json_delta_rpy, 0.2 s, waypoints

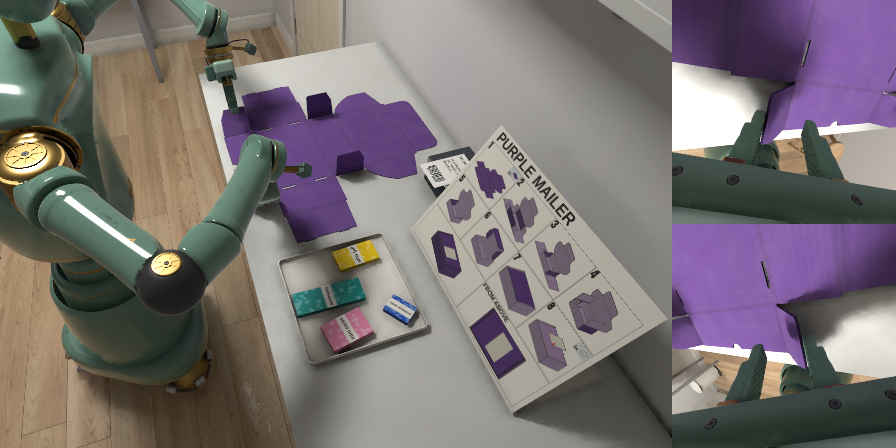R 458 -170 63, -1 48 -88, 2 -88 -48, 40. L 452 137 61, 1 -47 -88, 2 -88 47, 40. Base. Camera 393 -888 828, 20 59 -79, 95 -32 0

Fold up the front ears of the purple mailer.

{"right": {"position": {"x": 0.2, "y": 5.2, "z": 4.4}, "rotation": {"roll": 1.1, "pitch": 0.2, "yaw": 0.0}, "grip": 0.36}, "left": {"position": {"x": 0.2, "y": -7.1, "z": 5.4}, "rotation": {"roll": -1.1, "pitch": -0.1, "yaw": 0.0}}, "base": {"forward": 0.1, "left": -0.1, "turn_left": 0.0}}
